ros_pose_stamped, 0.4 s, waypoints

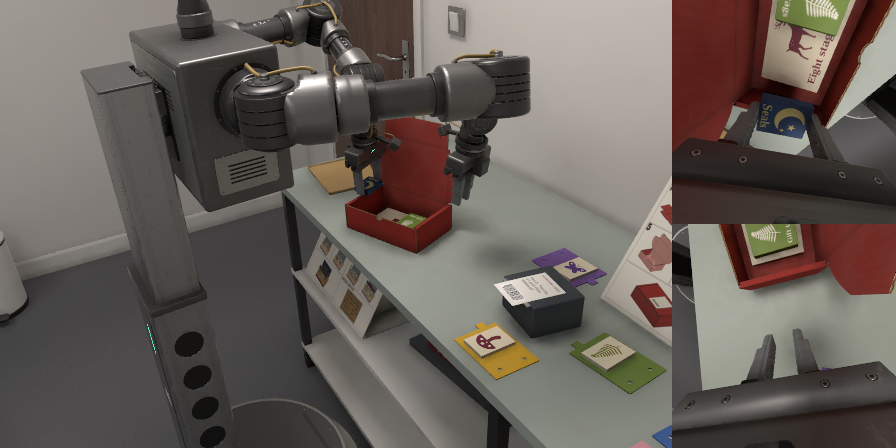R 541 -160 154, -5 16 -99, 95 31 0, 24. L 458 111 110, 10 10 -99, -94 -32 -12, 61. Base. Camera -273 -1158 809, 39 78 -48, 87 -48 -8
right_pose: {position: {x: 0.5412, y: -0.1600, z: 0.1541}, orientation: {x: -0.584, y: -0.807, z: -0.051, w: 0.068}}
right_gripper: {position: 0.0240}
left_pose: {position: {x: 0.4577, y: 0.1112, z: 0.1096}, orientation: {x: -0.811, y: 0.581, z: -0.011, w: 0.068}}
left_gripper: {position: 0.0607}
base: {forward: 0.0000, left: 0.0000, turn_left: 0.000}

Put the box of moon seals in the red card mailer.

right_pose: {position: {x: 0.5413, y: -0.1599, z: 0.1548}, orientation: {x: -0.584, y: -0.807, z: -0.052, w: 0.069}}
left_pose: {position: {x: 0.4741, y: 0.0681, z: 0.1091}, orientation: {x: -0.811, y: 0.581, z: -0.015, w: 0.065}}
left_gripper: {position: 0.0586}
